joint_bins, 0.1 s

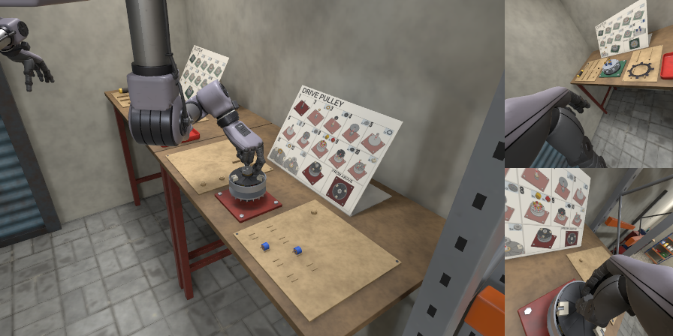R joints -8 -2 88 -34 -97 119, 294 -366 118, 1 0 -100, -47 -88 0, 14, tips 23 34 122, 21 59 125, 5 68 126, -12 43 56, -28 40 51. L joints 21 21 80 23 -65 -4, 594 424 260, 0 0 -100, -100 0 0, 96, tips 15 12 123, 26 -105 124, 5 -106 125, -16 -106 122, -40 -102 103. Torso joints 742. Base. Camera -541 -424 594, 86 5 -50, 6 -100 0

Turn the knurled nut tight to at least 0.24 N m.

128 128 128 128 128 128 40 129 126 129 128 130 128 128 129 128 128 128 128 128 128 128 128 128 128 128 128 128 255 128 128 128 128 128 128 128 128 128 128 128 128 128 128 128 128 128 128 128
